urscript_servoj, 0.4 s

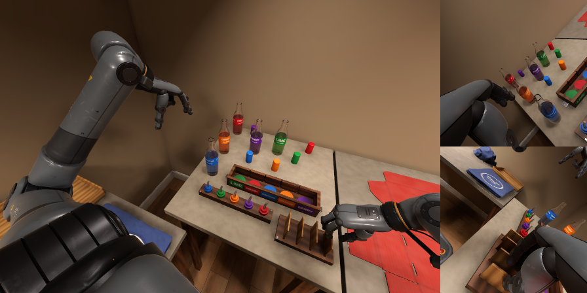R joints 40 52 -40 111 98 -75 -51, 484 -81 97, -2 6 -100, -23 97 6, 16, tips 16 30 123, 25 63 125, 6 63 124, -13 40 67. L joints -13 64 50 132 79 -99 18, 400 456 327, 0 0 -100, -100 0 0, 96, tips 17 13 122, 29 -106 123, 6 -107 125, -13 -40 67. Torso joints 687. Base. Head 38 40. Camera 117 52 602, 60 47 -64, 61 -79 0
servoj([0.6964, 0.9144, -0.6990, 1.9316, 1.7132, -1.3045, -0.8897]) # right
rq_move(212) # right
set_thumb([0.016, 0.030, 0.123]) # right
set_index([0.025, 0.063, 0.125]) # right
set_middle([0.006, 0.063, 0.124]) # right
set_ring([-0.013, 0.040, 0.067]) # right
servoj([-0.2229, 1.1172, 0.8753, 2.3002, 1.3720, -1.7220, 0.3199]) # left
rq_move(0) # left
set_thumb([0.017, 0.013, 0.122]) # left
set_index([0.029, -0.106, 0.123]) # left
set_middle([0.006, -0.107, 0.125]) # left
set_ring([-0.013, -0.040, 0.067]) # left
set_torso([0.687])
set_base([0.000, 0.000, 0.0000])
set_head([0.6603, 0.6985])

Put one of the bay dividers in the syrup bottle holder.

servoj([0.6658, 0.8910, -0.7299, 1.8942, 1.6768, -1.2757, -0.9353]) # right
set_base([0.000, 0.000, -0.0001])
